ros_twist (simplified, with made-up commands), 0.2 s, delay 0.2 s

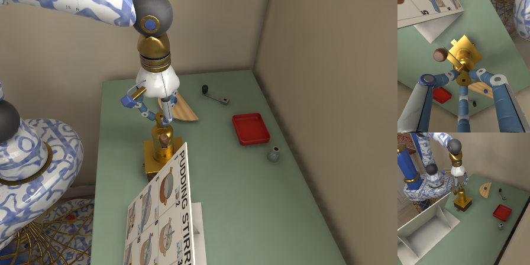R 357 -276 215, 1 0 -100, 28 96 1, 23, tips 0 -19 147, 17 10 146, -17 10 147. Base. Camera 83 -666 699, 48 45 -75, 72 -69 4

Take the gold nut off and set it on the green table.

twist: {linear: {x: -0.001, y: 0.002, z: 0.071}, angular: {x: 0.00, y: 0.00, z: -0.04}}
gripper: {position: 0.008}
thumb: {thumb_x: 0.000, thumb_y: 0.000, thumb_z: 0.000}
index: {index_x: 0.000, index_y: 0.000, index_z: 0.000}
middle: {middle_x: 0.000, middle_y: 0.000, middle_z: 0.000}
cmd_vel: {linear: {x: 0.000, y: 0.000}, angular: {z: 0.00}}
